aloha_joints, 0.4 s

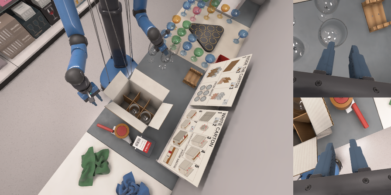R joints -5 29 90 9 -103 153, 638 -130 317, 25 18 -95, 58 -81 0, 30. L joints 7 -17 132 -33 -110 -88, 301 357 256, -4 51 -86, 93 34 15, 30. Torso joints 822. Base. Camera 908 56 1105, -30 12 -94, 16 98 7
[0.125, -0.299, 2.304, -0.571, -1.922, -1.530, 0.32, -0.089, 0.507, 1.573, 0.164, -1.805, 2.669, 0.32, 0.822, 0.000, 0.000, 0.000]

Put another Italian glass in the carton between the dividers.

[0.272, -0.292, 2.262, -0.541, -1.821, -1.627, 0.32, -0.090, 0.508, 1.572, 0.163, -1.804, 2.670, 0.32, 0.822, 0.000, 0.000, 0.000]
